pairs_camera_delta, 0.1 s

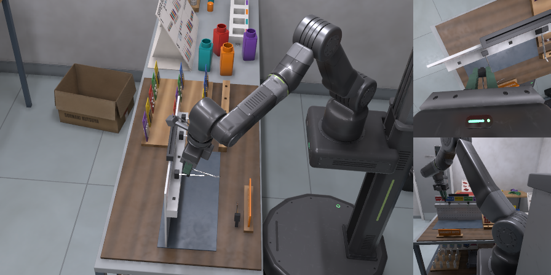R -51 84 1548, -23 62 75, 33 -67 66, 17. Base. Camera 1375, 4 -73 -68

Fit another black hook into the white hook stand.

position x=-24 y=+37 z=-19 rotation rx=-2.2 ry=-6.7 rz=-8.4 grip=-8
